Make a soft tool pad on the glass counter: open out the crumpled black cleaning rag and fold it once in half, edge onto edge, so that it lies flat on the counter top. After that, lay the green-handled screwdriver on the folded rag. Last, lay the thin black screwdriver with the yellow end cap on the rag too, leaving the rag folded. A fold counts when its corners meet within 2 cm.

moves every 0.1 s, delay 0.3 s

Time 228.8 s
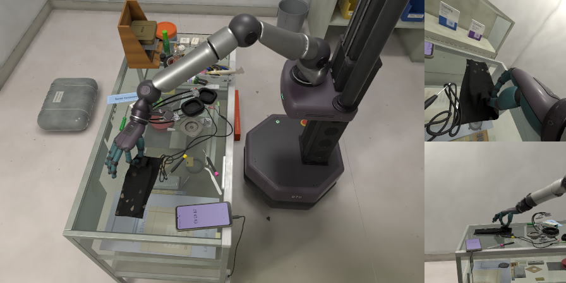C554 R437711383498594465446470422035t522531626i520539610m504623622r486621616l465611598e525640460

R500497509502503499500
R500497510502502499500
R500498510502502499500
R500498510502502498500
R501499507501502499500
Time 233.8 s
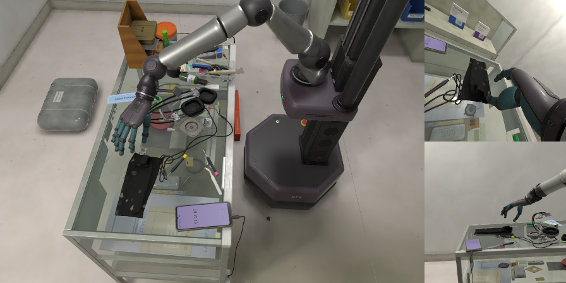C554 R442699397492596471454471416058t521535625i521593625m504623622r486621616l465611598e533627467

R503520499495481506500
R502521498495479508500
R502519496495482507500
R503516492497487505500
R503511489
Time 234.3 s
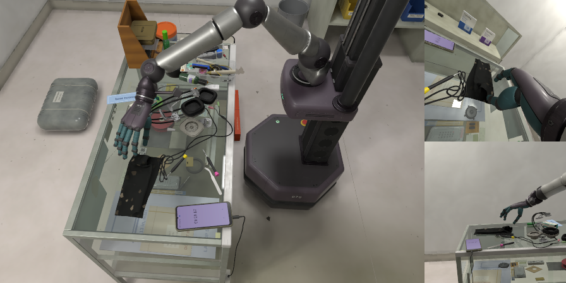C554 R443704396493594467469466411058t521535625i521593625m504623622r486621616l465611598e527632470

R502508486
R502505485
R501503485
R501502486
R501501487
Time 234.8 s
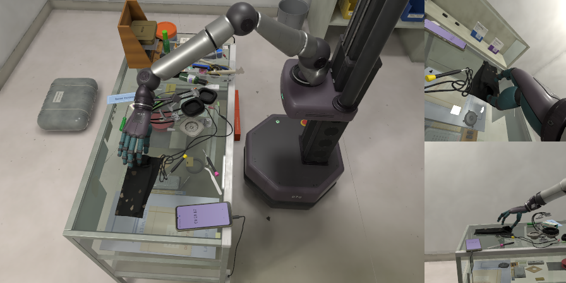C554 R443709392493593464481463409058t521535625i521593625m504623622r486621616l465611598e523638470

R501500487
R501499488
R501499492
hold
hold
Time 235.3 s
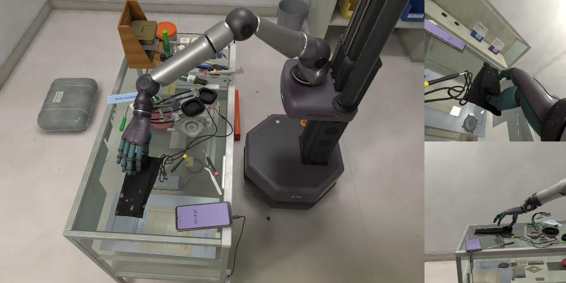C554 R443710386493593464481463409058t521535625i521593625m504623622r486621616l465611598e523640467

hold
R501499500
hold
R501499500
hold
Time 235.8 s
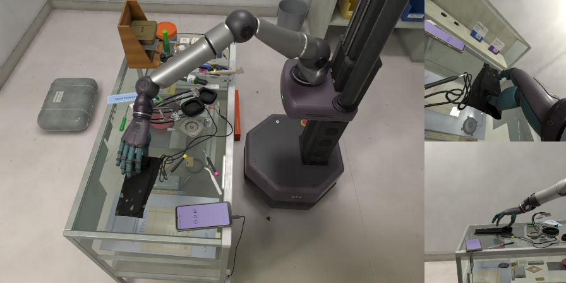C554 R443710385493593464481463409058t521535625i521593625m504623622r486621616l465611598e523641466

R501499500
hold
hold
R503496499
R505493498
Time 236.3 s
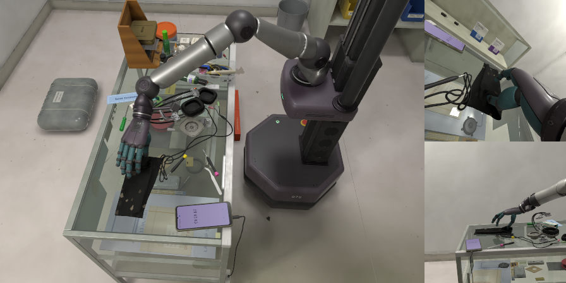C554 R443710385493593464481463409058t521535625i521593625m504623622r486621616l465611598e523641466

R508491497
R509491498
R508493499
hold
hold
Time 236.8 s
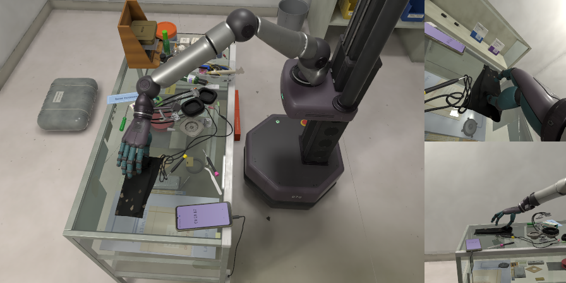C554 R445709384493593464481463409058t521535625i521593625m504623622r486621616l465611598e524639466

hold
hold
hold
Ri500487501
Ri501489501
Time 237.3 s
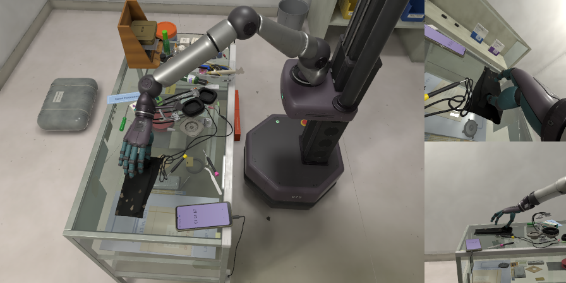C554 R446708384492593464481463409058t521535625i521593625m504623622r486621616l465611598e524638466

Ri502487500
Ri502487499
Ri501487499
Ri499488498
Ri499489498
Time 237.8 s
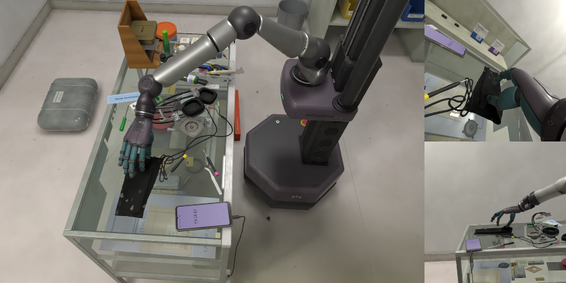C554 R446708384493593464481463409050t521535625i523577626m504623622r486621616l465611598e524638466

Ri499490498
Ri499491498
Ri499491498
Ri499492498
Ri499492498
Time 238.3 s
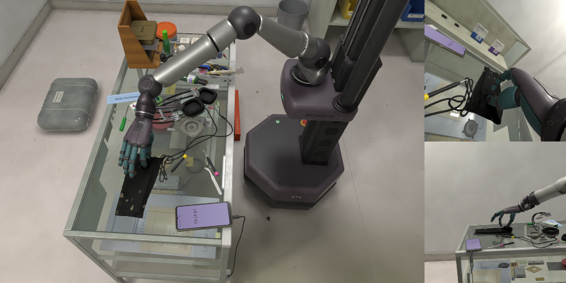C554 R446708384493593464481463409041t521535625i522560623m504623622r486621616l465611598e524638466

Ri499492497
Ri499492497
hold
hold
hold
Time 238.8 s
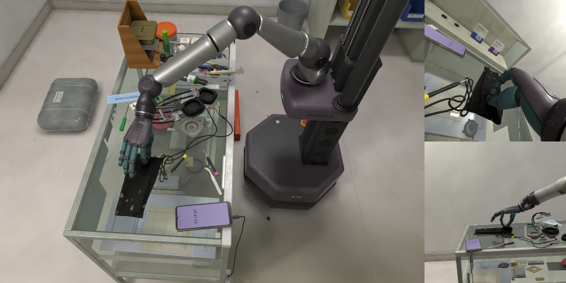C554 R446708384493593464481463409036t521534625i520548620m504623622r486621616l465611598e524638466

R501498501
R500495505498498497500
R500493509497496493500i500497499
R500492514496494490500
R500493516496493488500
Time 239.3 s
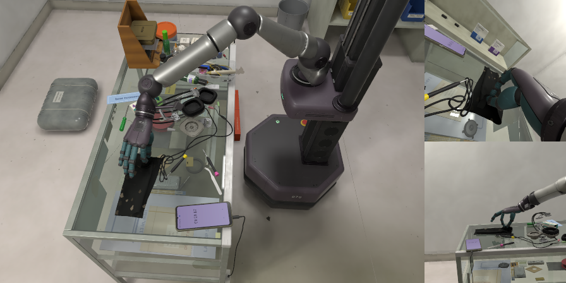C554 R446707384493593463481463409036t521533625i520546619m504623622r486621616l465611598e524638466

R500495517496494487500
R500497517497495488500
R501498513498496491500
hold
R501499504
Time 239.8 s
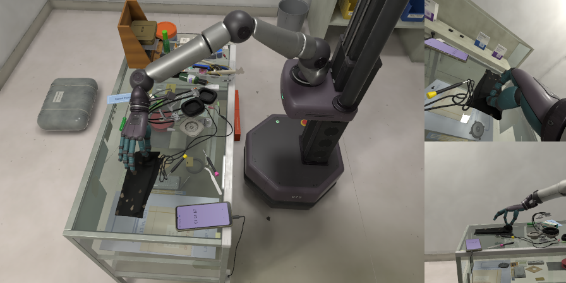C554 R446705389510591459483461410036t521533625i520545619m504623622r486621616l465611598e520644469

hold
hold
hold
hold
hold
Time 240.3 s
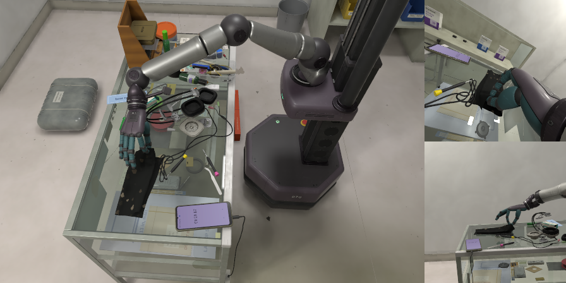C554 R446705391515590458483461410036t521533625i520545619m504623622r486621616l465611598e519647469

hold
R502493499500507498500
R504487497501515496500e515473498
R507483496502521494500e523461498
R510485496502524494500e528457497
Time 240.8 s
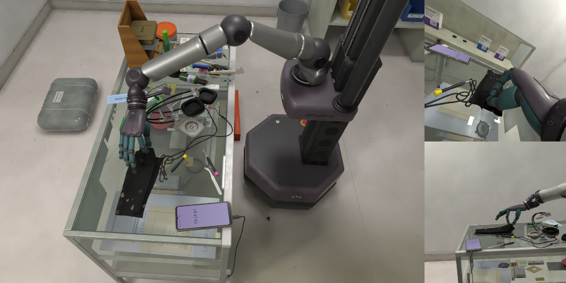C554 R446705391515590458482461410036t521533625i520545619m504623622r486621616l465611598e519646469

R513488495502525494500e529459497
R515492496502524494500
R512495497502517496500
hold
hold
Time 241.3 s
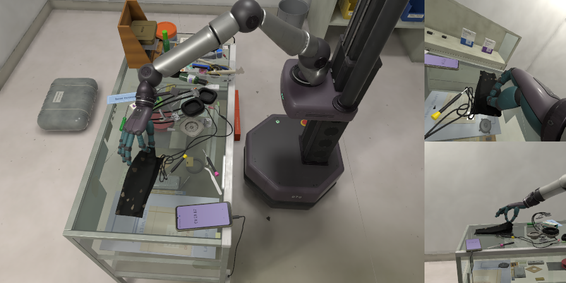C554 R449700388509589456453465419036t521533625i520545619m504623622r486621616l465611598e529631468

R502499501500502500500
R502499501
hold
hold
R503503501
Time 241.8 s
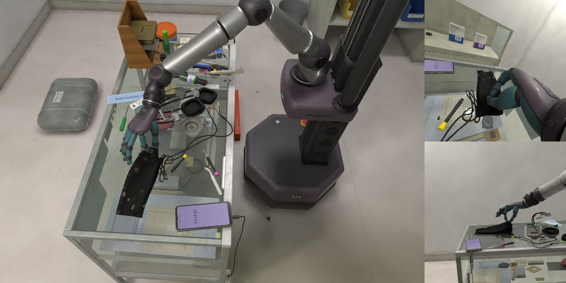C554 R451700388507590457445467423036t521533625i520545619m504623622r486621616l465611598e532627468

R505508501
R506512501
R506515501
R504515502
R501515502
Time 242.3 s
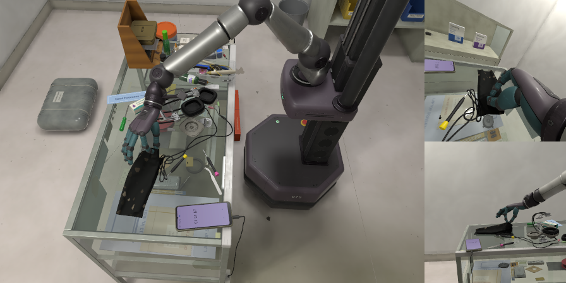C554 R452702388507590457445467423036t521533625i520545619m504623622r486621616l465611598e532627469

R497512502
R493509502501500501500
R490506502
R489505502501500502500
R492503501
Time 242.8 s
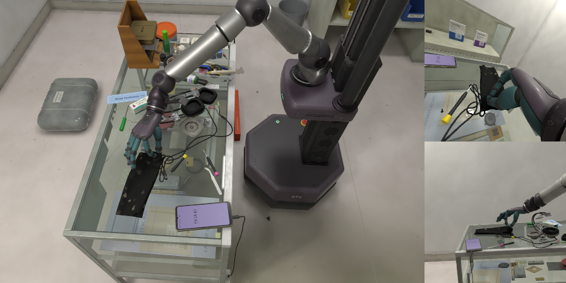C554 R452707388507590457445467423036t521533625i520545619m504623622r486621616l465611598e530629469

hold
hold
hold
hold
R497500501501500501500
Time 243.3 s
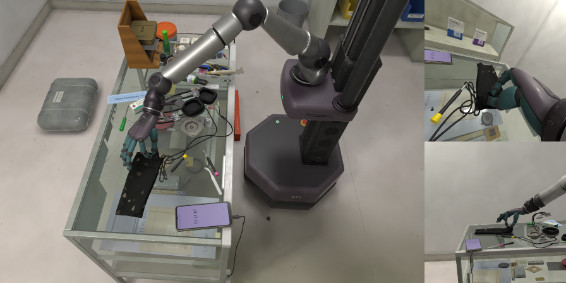C554 R448709389506590458445467423036t521533625i520545619m504623622r486621616l465611598e528632468

R494502502
R492503502502499502500
R491504502502499502500
R491504502503499502500
R492505502502500502500
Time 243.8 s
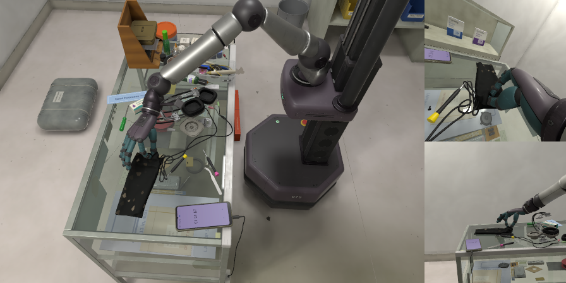C554 R447710389505591459446468423036t521533625i520545619m504623622r486621616l465611598e527633468

R492505502502500503500
R493504502
R495503502
hold
R500500501500500501500
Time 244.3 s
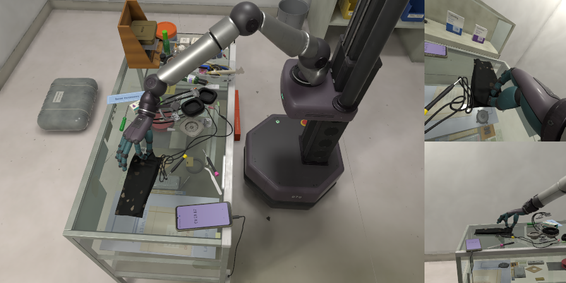C554 R443712389502592461447468421036t521533625i520545619m504623622r486621616l465611598e526635467

hold
R501499501
hold
Ri501508504
Ri500509503
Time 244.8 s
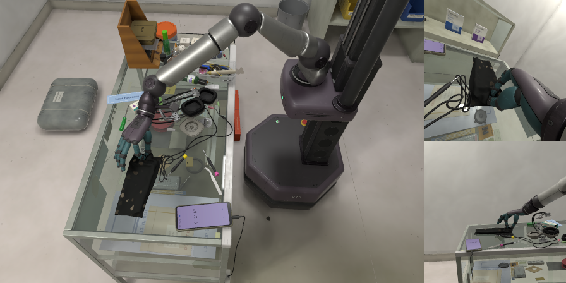C554 R442712390501592462448468421036t521533625i520545619m504623622r486621616l465611598e526636467

Ri500511504
Ri500512504
Ri500512503
Ri500512503
Ri500511502
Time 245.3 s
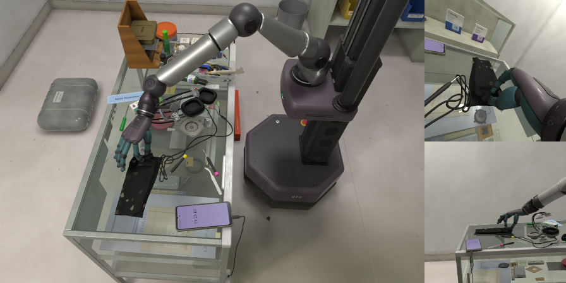C554 R442713390501592462448468421041t521534625i520558624m504623622r486621616l465611598e526636467

Ri500511501
Ri500509500
Ri500508500
Ri500509500
Ri500509499
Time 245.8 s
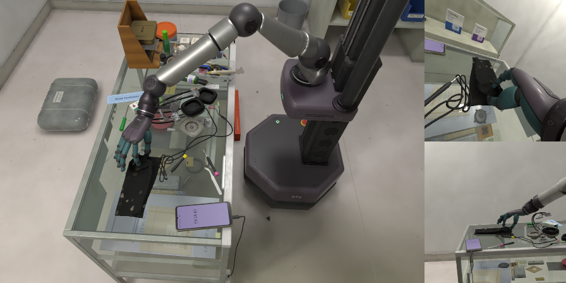C554 R442713390501592462448468421049t521535625i520575627m504623622r486621616l465611598e526636467

Ri500508499
Ri501508499
Ri501507499
hold
hold
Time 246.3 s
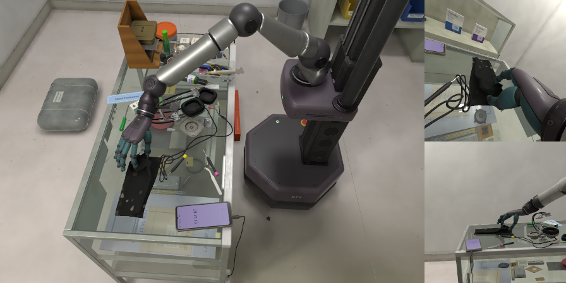C554 R442713390501592462448468421055t521535625i520588626m504623622r486621616l465611598e526636467

hold
hold
hold
hold
hold
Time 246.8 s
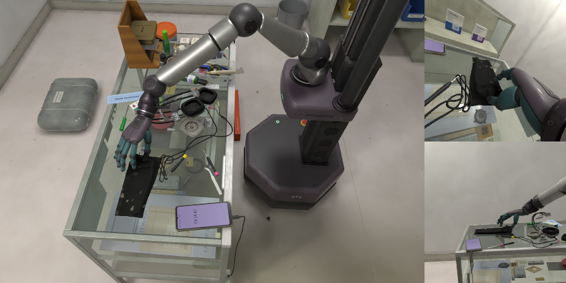C554 R442713390501592462448468421058t521535625i521593626m504623622r486621616l465611598e526636467

R500495500500494503500
R500492499500487505500
R501490498500481508500
R503491498500478510500
R505492498500477511500
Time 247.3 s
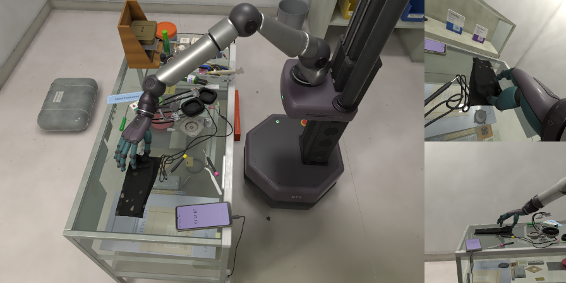C554 R442712389501592462452467419058t521535625i521593626m504623622r486621616l465611598e525637467

R505493498500477510500
R504494499500483507500
hold
hold
hold
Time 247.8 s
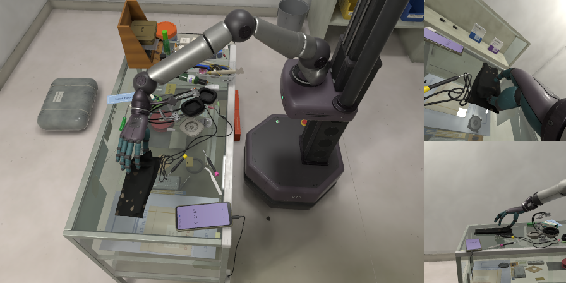C554 R443709388500593463482463409058t521535625i521593626m504623622r486621616l465611598e521643467

hold
hold
Ri500487501
Ri501488501
Ri502487500
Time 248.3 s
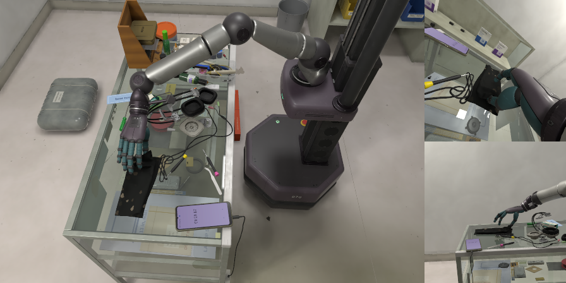C554 R443709388500593463486463408058t521535625i521593626m504623622r486621616l465611598e521644467

Ri501487499
Ri500487499
Ri499488498
Ri499489498
Ri499489497
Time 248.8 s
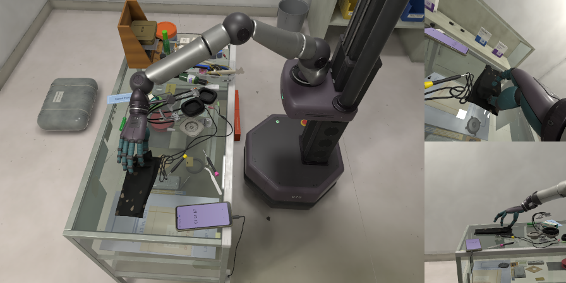C554 R443709388500593463486463408048t521535625i523572626m504623622r486621616l465611598e521644467

Ri499491498
Ri499491498
Ri500492498
Ri500491497
Ri499491497
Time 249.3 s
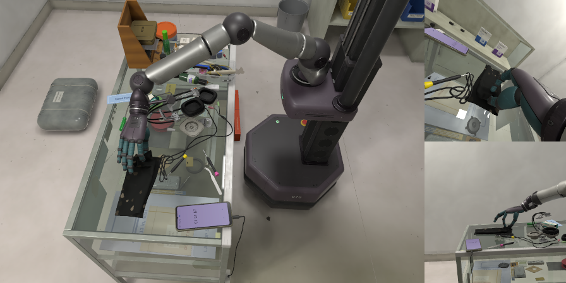C554 R443709388500593463486463408040t521535625i521556622m504623622r486621616l465611598e521644467

Ri499493497
hold
Ri500496498
hold
R502498501
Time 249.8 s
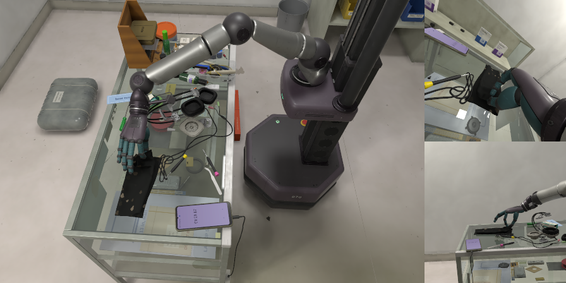C554 R443709388500593463486463408036t521533625i520546619m504623622r486621616l465611598e521644467

R504496503499502499500
R507493505499504497500
R509492507499506496500
R511492507499508495500
R512493507499509495500e513478504
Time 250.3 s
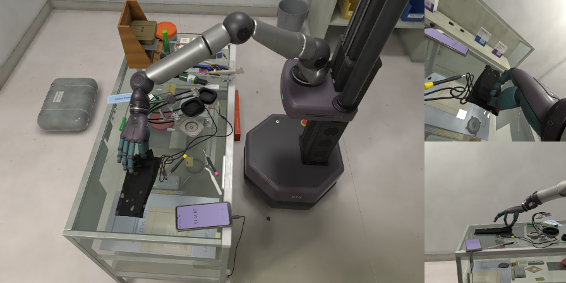C554 R444708389501593462484463409036t521533625i521546619m504623622r486621616l465611598e521642468

R513495507499511494500
R513497507499511494500
R513498506499511495500
R509499505499508497500
R506499503
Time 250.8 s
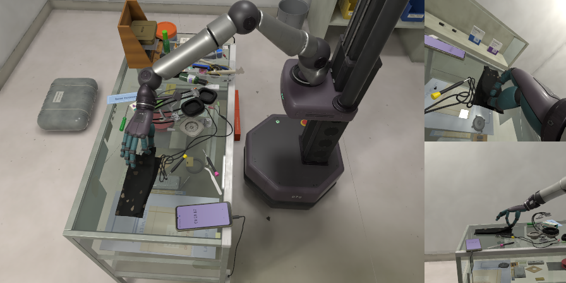C554 R449706391503592460468463413036t521533625i521546619m504623622r486621616l465611598e526634470

hold
hold
hold
R501499501500500499500
R501503500500501498500
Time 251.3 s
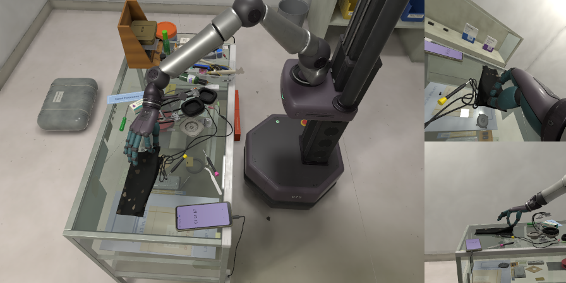C554 R451706392502591460463463415036t521533625i521546619m504623622r486621616l465611598e528631471

R501507500500502497500
R500510499
R499511499500502498500
R497510499501502499500
R496508499501501501500
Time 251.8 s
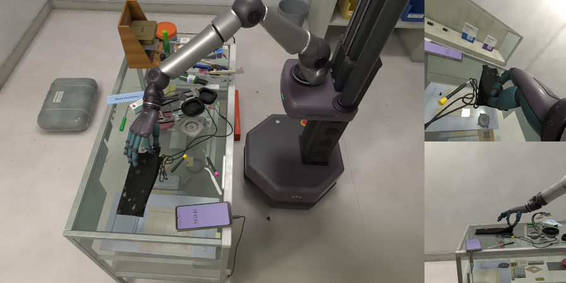C554 R451708392504591460461464415036t521533625i521546619m504623622r486621616l465611598e528631471

R494507499501501502500
R494506499
R495505499500500502500
hold
R499500500500500501500
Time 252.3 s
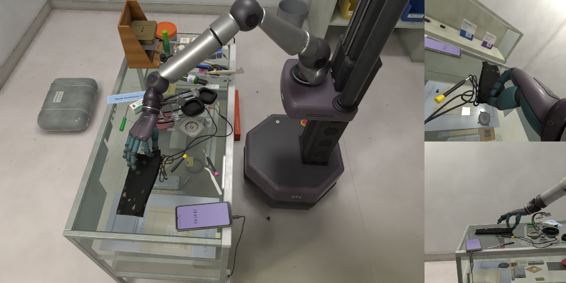C554 R449711391503592460459465416036t521533625i521546619m504623622r486621616l465611598e526634470

hold
hold
hold
Ri500512505
hold
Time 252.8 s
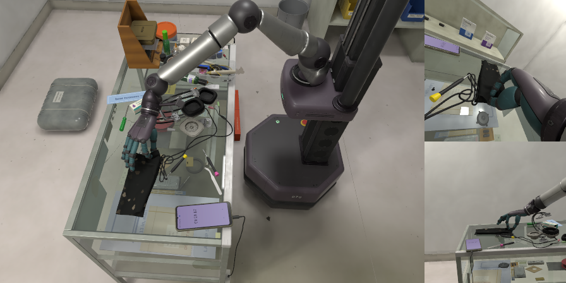C554 R448712391502592461460465416036t521533625i521546619m504623622r486621616l465611598e525635470

Ri500511504
Ri500510502
Ri500508502
hold
hold
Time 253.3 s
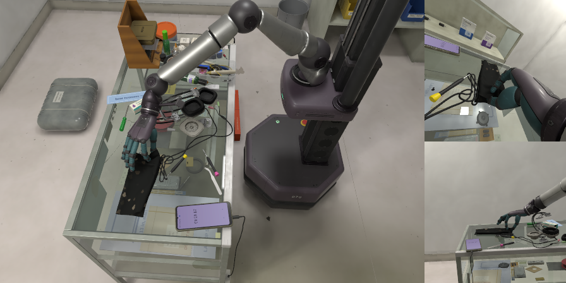C554 R448712391502592461460465416041t521534625i521559624m504623622r486621616l465611598e525635470

hold
hold
R503498505
R505497509
R506496513
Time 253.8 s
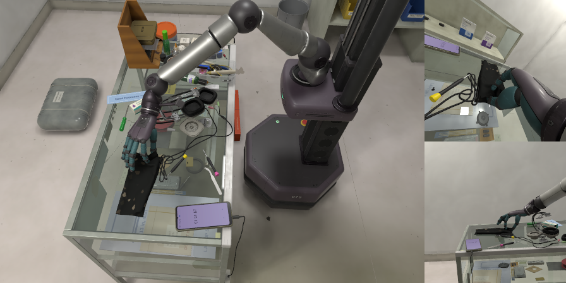C554 R448712391502592461460465416044t521535625i521565626m504623622r486621616l465611598e525635470

R506494515
R506491514501500501500
R505486511503499503500
R502479507505499505500
R499474503506498507500
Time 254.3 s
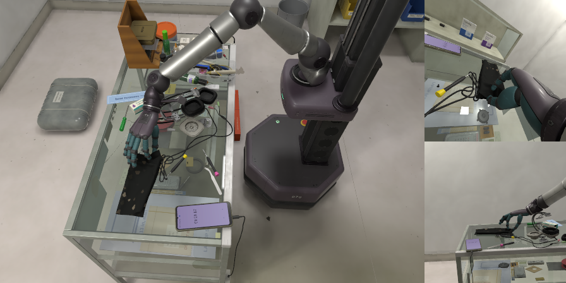C554 R449711395502592461460465416044t521535625i521565626m504623622r486621616l465611598e527632473

R496471500506497508500
R495472498506496508500
R495479498
R497488499503499503500
hold
